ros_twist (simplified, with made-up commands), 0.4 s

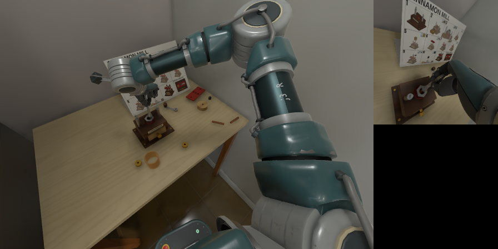R 593 -49 166, 4 1 -100, 87 -49 3, 0, tips 15 41 123, 25 56 126, 5 49 123, -10 43 56, -22 42 51. Base. Camera 125 -33 553, 58 -25 -77, -40 -92 0

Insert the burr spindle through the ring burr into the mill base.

twist: {linear: {x: 0.000, y: -0.001, z: -0.017}, angular: {x: 0.00, y: 0.00, z: 0.00}}
gripper: {position: 0.000}
thumb: {thumb_x: 0.000, thumb_y: 0.000, thumb_z: 0.000}
index: {index_x: 0.000, index_y: 0.000, index_z: 0.000}
middle: {middle_x: 0.000, middle_y: 0.000, middle_z: 0.000}
ring: {ring_x: 0.000, ring_y: 0.000, ring_z: 0.000}
little: {little_x: 0.000, little_y: 0.000, little_z: 0.000}
cmd_vel: {linear: {x: 0.000, y: 0.000}, angular: {z: 0.000}}
